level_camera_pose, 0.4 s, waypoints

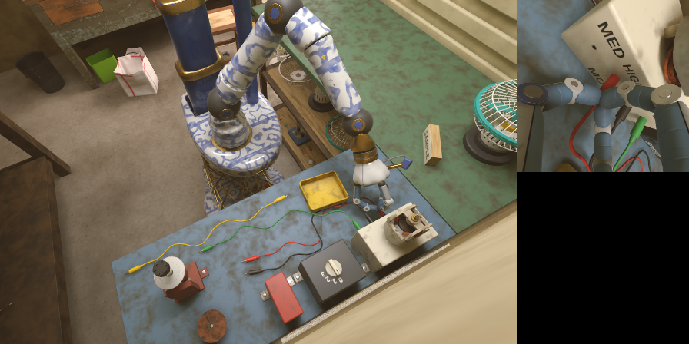R 288 728 291, 29 69 -67, -66 -36 -66, 1, tips 0 -10 133, 4 2 130, -10 5 134. Base. Camera 775, -6 86 50, 100 7 0
R572682323529569433434464434001t500500500i500500500m500500500 B500500500

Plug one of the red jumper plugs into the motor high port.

R571682324529569433433464435000t500507496i496497497m510494493
